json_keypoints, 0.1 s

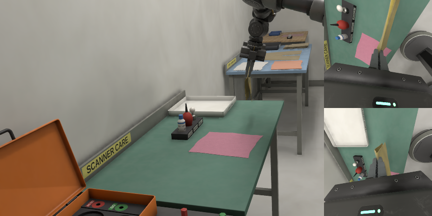R 639 -156 274, 24 9 -97, -90 -35 -26, 2. L 562 43 275, 24 9 -97, -90 -35 -26, 2. Base. Camera -138 1653 625, 58 -77 -27, -81 -58 -10
{"right": {"points": [610.0, -167.6, 390.1, 649.4, -152.6, 277.2, 629.2, -160.4, 271.3]}, "left": {"points": [532.8, 32.3, 390.5, 551.6, 39.4, 271.6, 571.9, 47.3, 277.4]}, "base": [0.0, 0.0, 0.000]}

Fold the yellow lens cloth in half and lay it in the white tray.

{"right": {"points": [610.9, -164.9, 390.1, 649.4, -150.6, 276.8, 631.0, -157.7, 271.5]}, "left": {"points": [533.5, 34.8, 390.0, 553.3, 42.1, 271.5, 571.3, 49.1, 276.6]}, "base": [-27.3, 1.2, -0.095]}
